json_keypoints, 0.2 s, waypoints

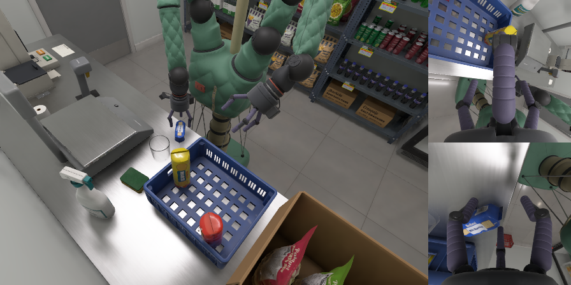R 396 33 21, 8 7 -99, -73 -68 -10, 82. L 464 344 305, 60 -34 -72, 57 -45 69, 102. Camera 898 579 832, -51 -35 -79, -64 76 8
{"right": {"points": [386.6, 24.5, 140.1, 433.0, 67.1, 25.8, 358.4, -1.9, 15.5]}, "left": {"points": [391.6, 385.3, 391.5, 498.3, 316.7, 346.3, 428.8, 372.1, 262.8]}}

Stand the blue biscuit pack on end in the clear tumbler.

{"right": {"points": [386.8, 24.8, 138.2, 418.5, 53.8, 22.0, 373.2, 11.9, 15.7]}}
